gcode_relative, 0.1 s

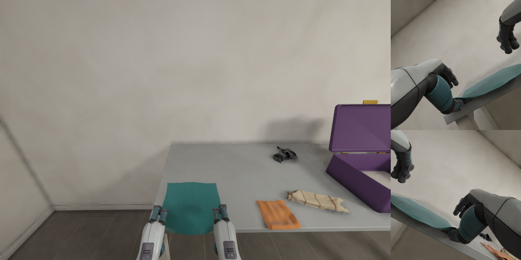R 594 -87 840, 82 0 -57, 57 0 82, 47, tips 22 25 153, 30 91 154, 6 93 154. L 589 127 841, 82 1 -57, -57 0 -82, 46, tips 21 -26 153, 30 -91 154, 6 -93 154. Base. Head 0 24. Camera 238 0 1392, 91 0 -41, 0 -100 0

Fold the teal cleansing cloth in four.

T1 G91 G1 X0.0 Y0.0 Z0.0 A0.0 B0.0 C0.0 S41.1
T1 M100 (thumb) -0.1 1.1 0.2
T2 G91 G1 X0.5 Y0.0 Z0.0 A0.0 B0.0 C0.0 S41.2
T2 M100 (thumb) 0.5 -5.0 -1.0
T2 M100 (index) 0.0 2.3 -0.5
